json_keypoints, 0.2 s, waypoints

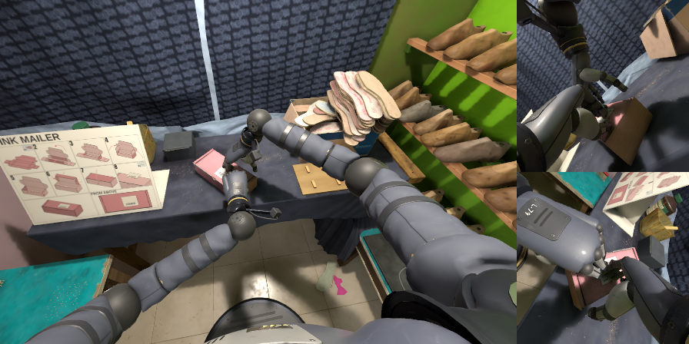R 590 -38 833, 3 -22 -97, 16 96 -21, 73, tips 15 3 125, 22 92 126, 4 91 125, -12 91 122, -27 91 109. L 549 -14 828, 66 10 -75, -75 9 -65, 3, tips 15 -34 123, 16 -61 126, 7 -44 74, -10 -40 66, -21 -39 59. Base. Head -10 50. Camera 124 -13 1377, 63 -11 -76, -17 -98 0
{"right": {"points": [585.5, -11.4, 950.3, 581.9, -83.1, 843.4, 597.2, 6.7, 823.4], "thumb": [15.0, 3.2, 124.6], "index": [21.7, 92.3, 125.6], "middle": [4.2, 90.7, 125.3], "ring": [-12.4, 91.0, 121.6], "little": [-27.3, 90.7, 108.7]}, "left": {"points": [470.2, -25.7, 918.1, 540.5, -13.2, 821.0, 557.9, -15.3, 836.0], "thumb": [14.9, -34.2, 123.2], "index": [15.5, -60.9, 125.8], "middle": [6.6, -43.7, 74.0], "ring": [-9.8, -40.1, 66.0], "little": [-21.4, -39.0, 59.4]}, "base": [0.0, 0.0, 0.000], "head": [-0.176, 0.872]}

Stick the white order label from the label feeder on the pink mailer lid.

{"right": {"points": [578.7, -5.7, 946.9, 575.1, -78.1, 840.8, 589.4, 10.0, 819.8], "thumb": [15.0, 3.4, 124.6], "index": [21.6, 88.6, 125.5], "middle": [4.3, 90.4, 125.4], "ring": [-12.4, 90.8, 121.6], "little": [-27.6, 92.6, 107.8]}, "left": {"points": [470.9, -26.0, 911.2, 533.1, -12.2, 807.3, 565.2, -16.2, 834.5], "thumb": [18.8, -15.4, 126.0], "index": [15.4, -60.9, 125.8], "middle": [6.6, -44.1, 73.7], "ring": [-9.9, -40.3, 65.9], "little": [-21.2, -38.9, 59.4]}}
